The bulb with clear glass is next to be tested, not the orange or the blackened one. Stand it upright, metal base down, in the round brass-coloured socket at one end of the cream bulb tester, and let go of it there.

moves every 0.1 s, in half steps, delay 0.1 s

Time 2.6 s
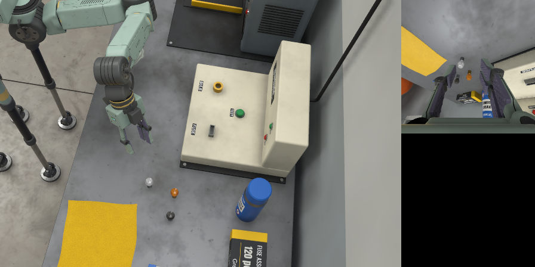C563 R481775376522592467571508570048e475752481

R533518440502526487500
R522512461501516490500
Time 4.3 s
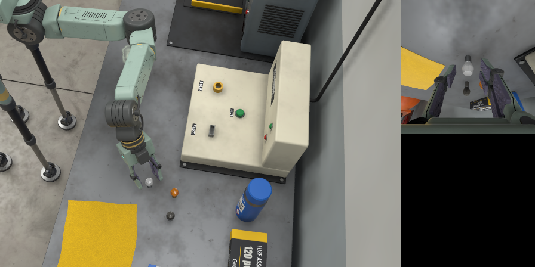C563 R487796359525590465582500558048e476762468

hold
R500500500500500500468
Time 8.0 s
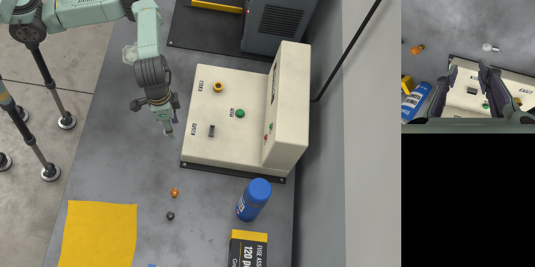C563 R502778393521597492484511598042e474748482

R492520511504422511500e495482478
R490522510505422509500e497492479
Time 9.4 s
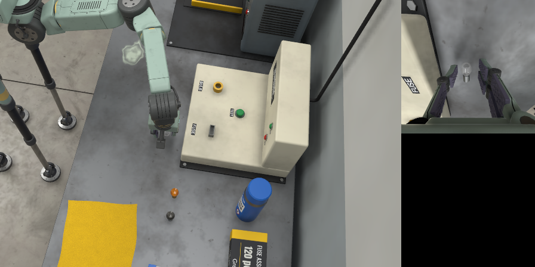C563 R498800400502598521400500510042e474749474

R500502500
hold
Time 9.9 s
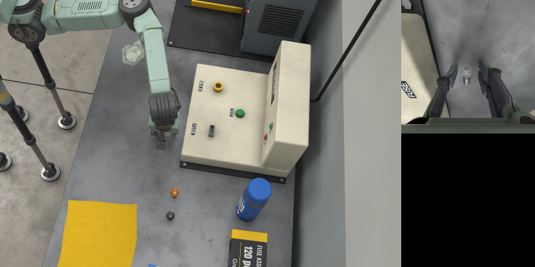C563 R498801400502598521400500510042e474750475

R504504500
R504502500498498501474
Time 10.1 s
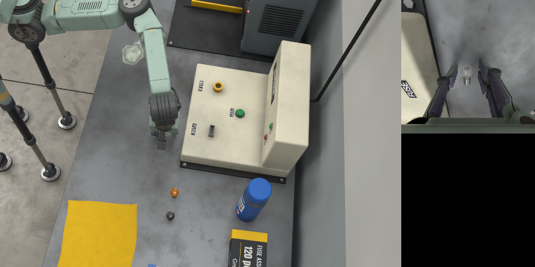C563 R499802401502598521400501508040e474750475

hold
hold
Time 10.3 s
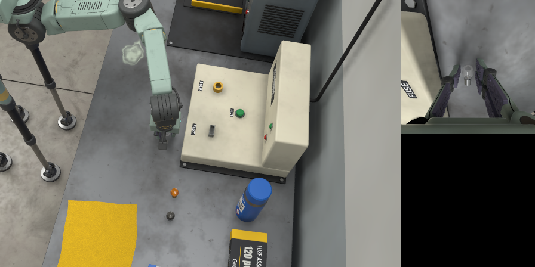C563 R499802400502598520400500508026e475750475

R500500500
hold
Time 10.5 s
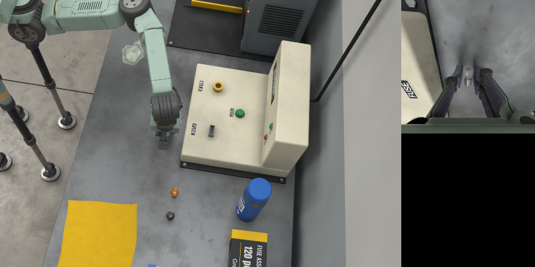C563 R499802400502598520400500508020e475750475

R500488500
R500472500500500500495
R501448502
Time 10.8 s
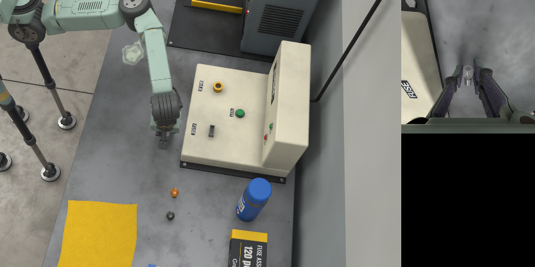C563 R499801400501598520400500508020e474750475

R502430503500496496500
R507422505500480479500
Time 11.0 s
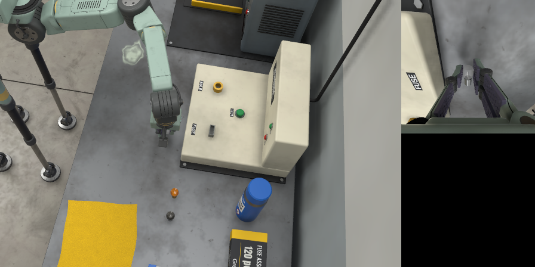C563 R499796401502598520400500508020e474747475

R512426509498462460500
R514430513494452448500
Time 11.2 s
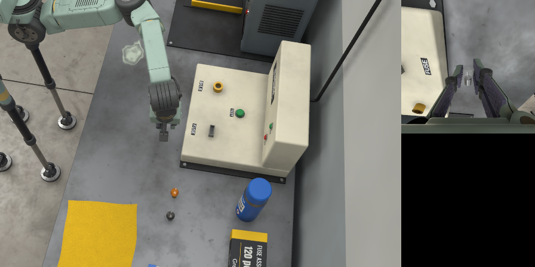C563 R500788401506598520400506501020e472742475

R518428515491448443500
R523436521487448443500e473448529
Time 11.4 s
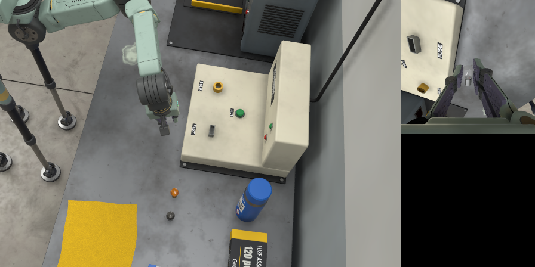C563 R501781402521596520404524484020e469735477

R533448530480450443500e489480538
R545472544473454444500e497500552
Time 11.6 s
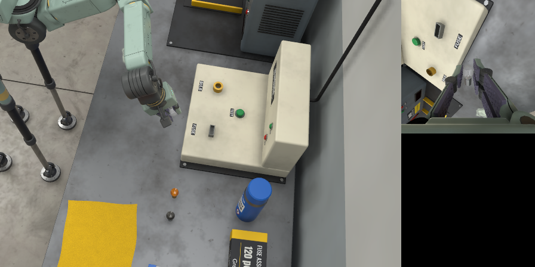C563 R504773404537591521416542465020e466729480

R554490552472458445500e502516561
R556498556470460446500e506528565
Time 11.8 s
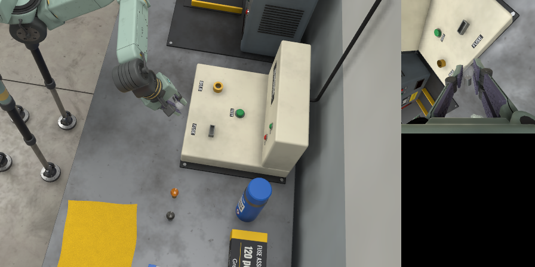C563 R508770409551584520434553448020e466729485

R555498554464462447500e503524563
R553498555458466445500e496518566
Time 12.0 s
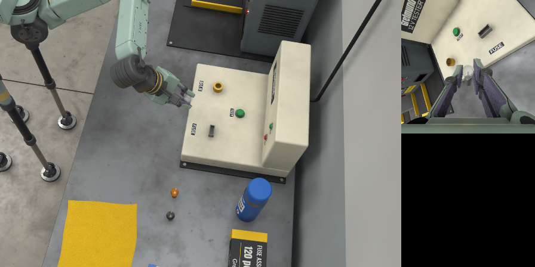C563 R514769414564575519453558433020e467732492

R553498555456468445500e493520566
R553500555451472445500e495530565
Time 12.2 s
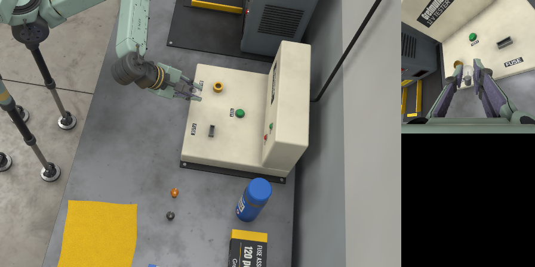C563 R520769420575564518473553420020e467734499

R551504552449476446500
R552508553448482447500
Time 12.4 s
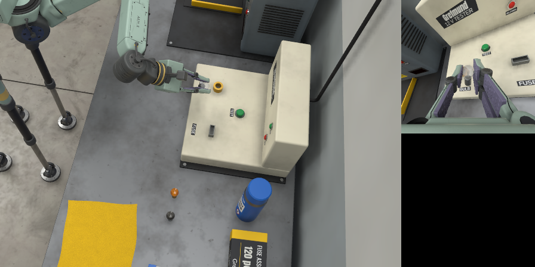C563 R526769426585551516492541409020e466737506

R552514553450486450500e492544559
R541514541461492462500e493536545
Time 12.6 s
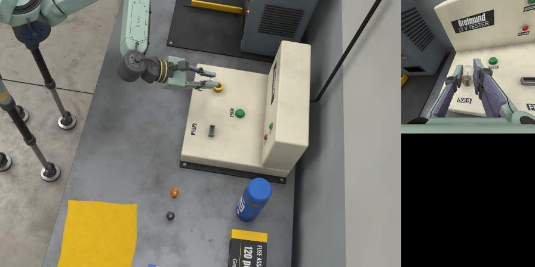C563 R531770431592537514505523403020e466742512

R526508527475496475500e496526530
R511502512486498487500e498514517
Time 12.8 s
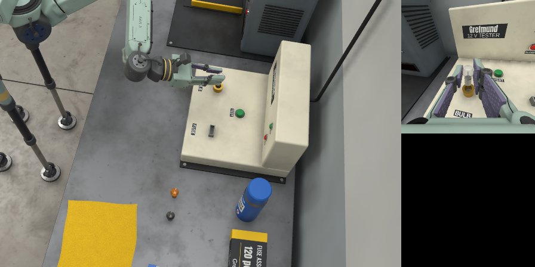C563 R536772436596525512510507401020e465746517

hold
R500500500500500500500
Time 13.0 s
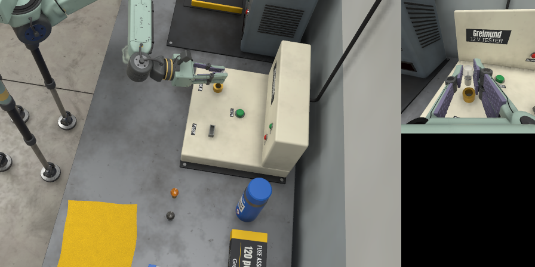C563 R538772437597521511511500401020e465748519

hold
hold
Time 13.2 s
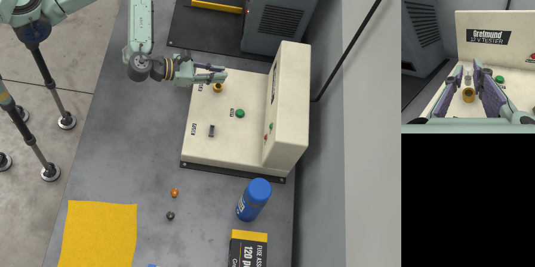C563 R538772437597521511511500401020e465748519

R497504499
R495506498
R495510498
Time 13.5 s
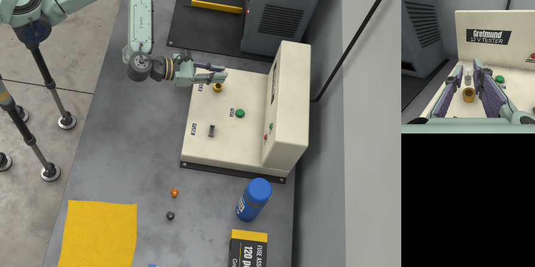C563 R538772437597521511511500401020e465748519

R495510498
R496510497
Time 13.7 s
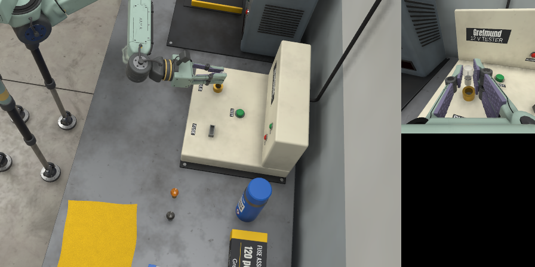C563 R537773437597521511511500401020e465748519

R496510497
R496510497
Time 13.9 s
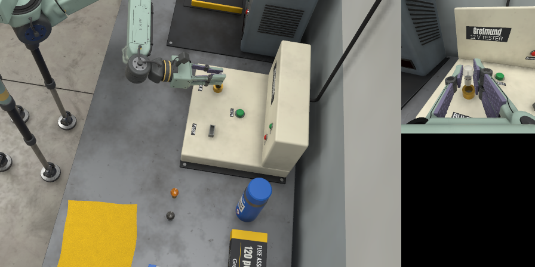C563 R537774437597521511511500401020e465749519

R496510497
R497508499
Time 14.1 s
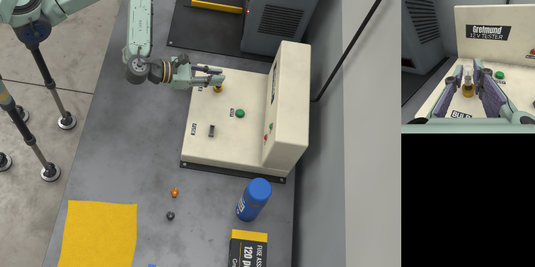C563 R536775437597521511511500401020e466749519

R498508501
R498510501
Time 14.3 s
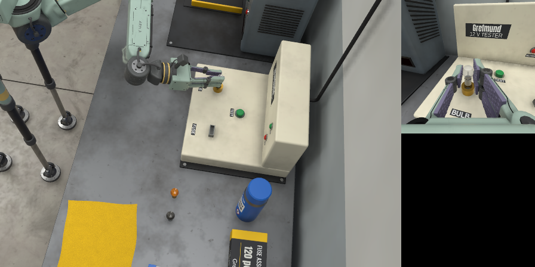C563 R536776436597521511511500401020e466750519

R500512500
R500512500
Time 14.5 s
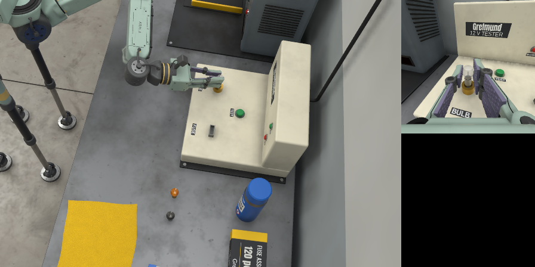C563 R536777437597521511511500401020e466750519

R500512500
R500512500
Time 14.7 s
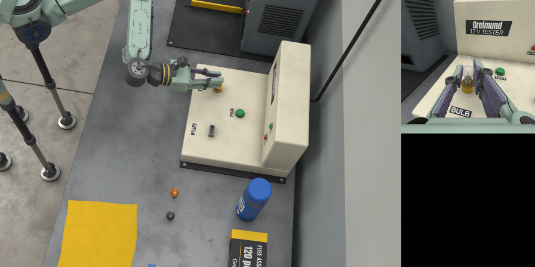C563 R536778436597521511511500401020e466751519

R500512500
R500510500
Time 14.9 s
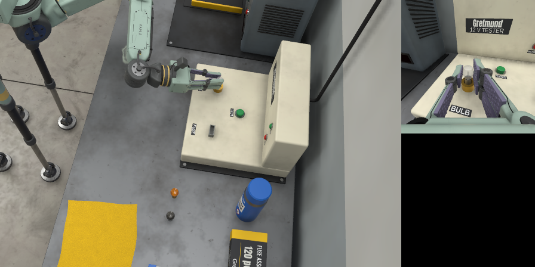C563 R536780436597521511511500401020e467751518

R500510500
R500512500
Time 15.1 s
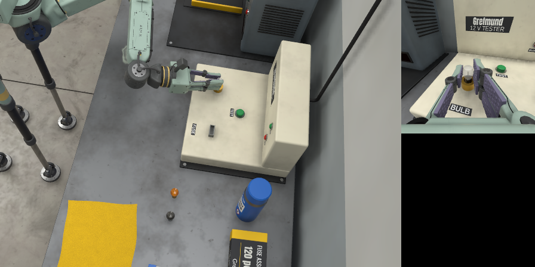C563 R536781436597521511511500401020e467752518

R500512500
R500508500
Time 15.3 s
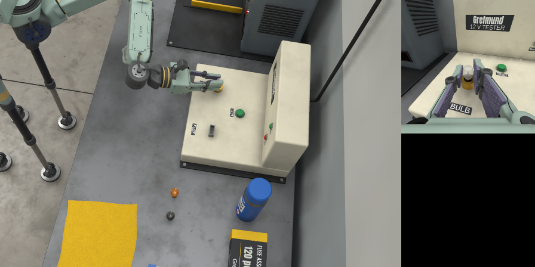C563 R536782437597521511511500401020e467753518

R500500500
hold
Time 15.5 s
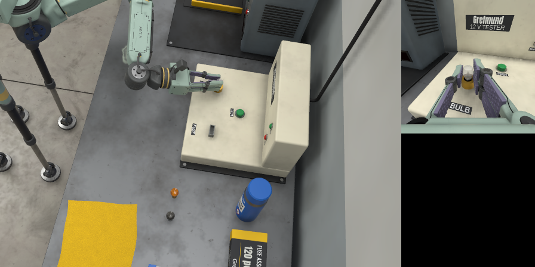C563 R536782437597520511511500401020e467753518

hold
hold
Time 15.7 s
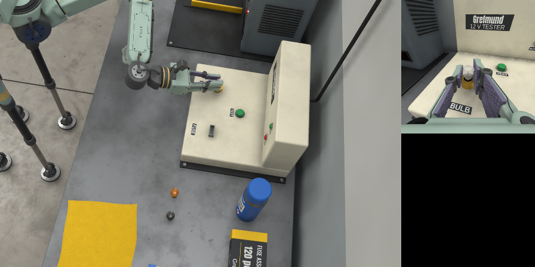C563 R536782436597521511511500401020e467753518

hold
hold
R500500500500500500516
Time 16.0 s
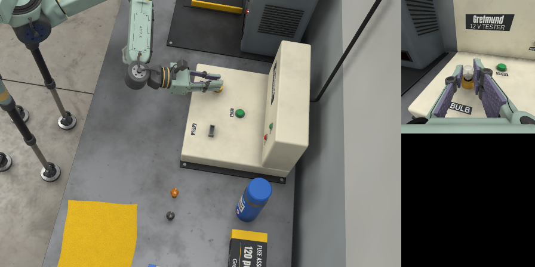C563 R536782436597521511511500401020e467753518

hold
hold
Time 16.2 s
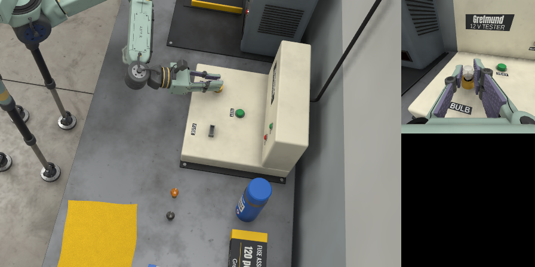C563 R536782437597521511511500401023e467753518

hold
hold
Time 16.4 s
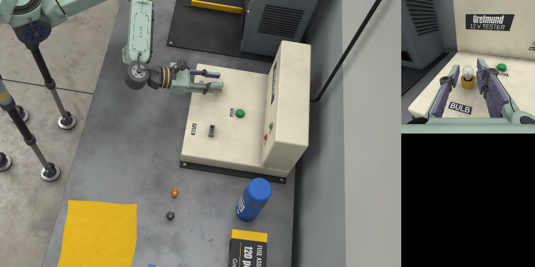C563 R536782436597521511511500401036e467753518

hold
R497496499500500500524
R488488500
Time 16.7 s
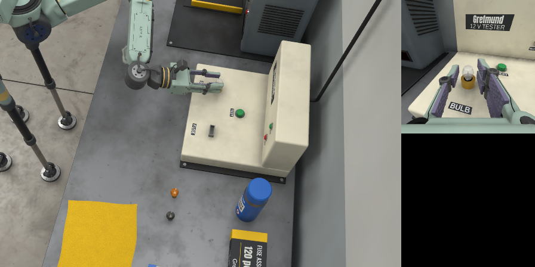C563 R536782436597521511511500401036e467753518

R476470497
R460448495
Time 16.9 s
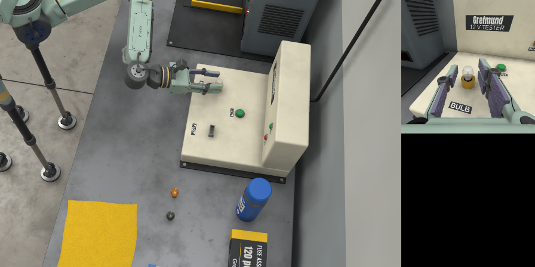C563 R535781436597521511511500401044e467752518

R455430493
R455420493
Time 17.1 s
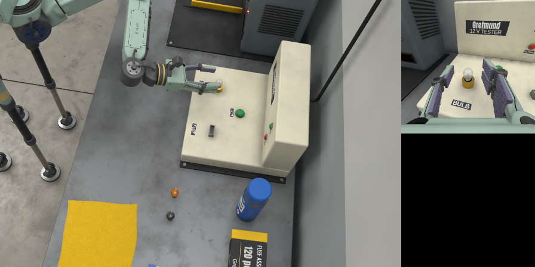C563 R531776436597521511511500401060e466750519

R463430495
R475448496
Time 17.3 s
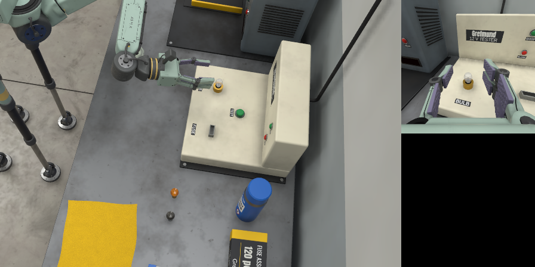C563 R526768435597521511511500401060e465746519

R487472498
hold
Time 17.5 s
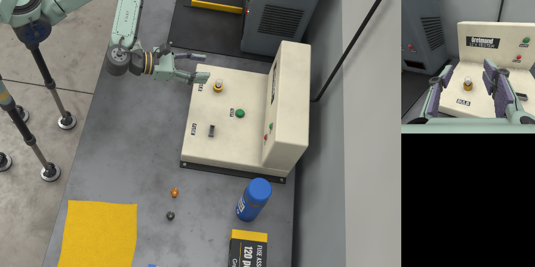C563 R523762435597521511511500401060e464743519

R500496500
hold
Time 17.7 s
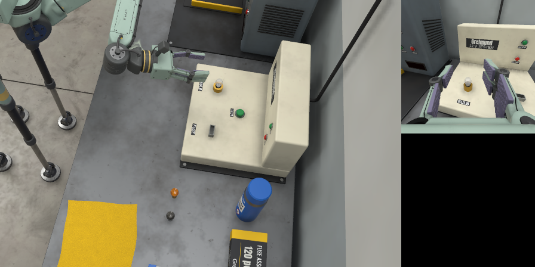C563 R522760435597521511511500401060e463743519

R500500500
hold
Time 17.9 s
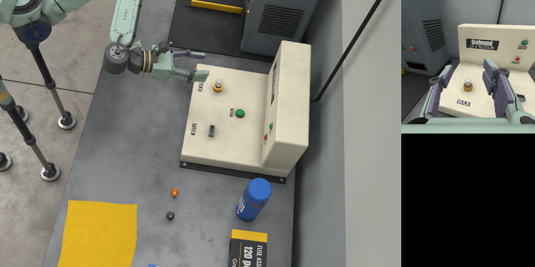C563 R522760435597521511511500401060e463743519

hold
hold
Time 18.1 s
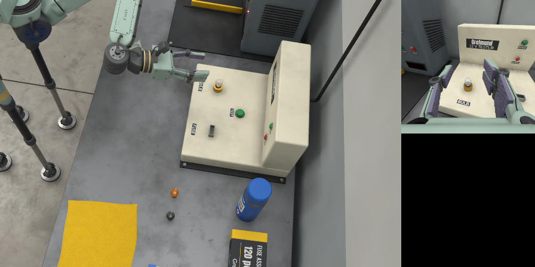C563 R522760435597521511511500401060e463743519

hold
hold
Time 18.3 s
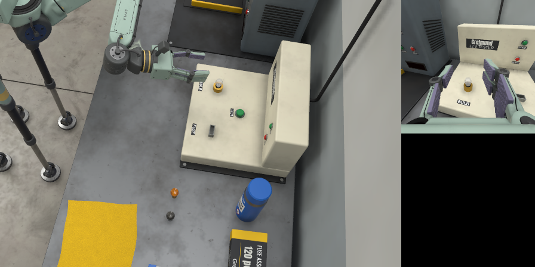C563 R522760435597521511511500401060e463743519

hold
hold
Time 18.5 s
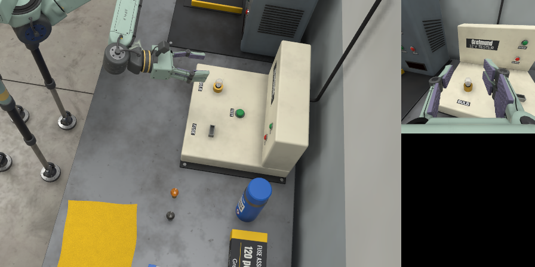C563 R522760435597521511511500401060e463743519

done
